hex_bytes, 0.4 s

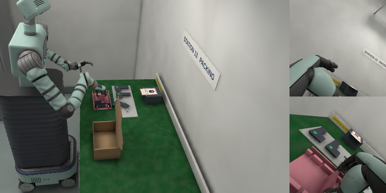R -185 1071 1414, 4 99 12, 97 -7 23, 25, tips 13 12 104, 13 63 105, 6 37 57. L -345 1026 1695, 58 -4 -82, -73 42 -54, 81, tips 13 10 103, 18 -89 104, 3 -89 105. Base. Camera 1123, 6 59 80, 99 -11 0

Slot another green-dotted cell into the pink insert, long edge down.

80879B7F5800800800DF08008008008008008008008017EE800800800800800800000800800800800800800800800800800800800
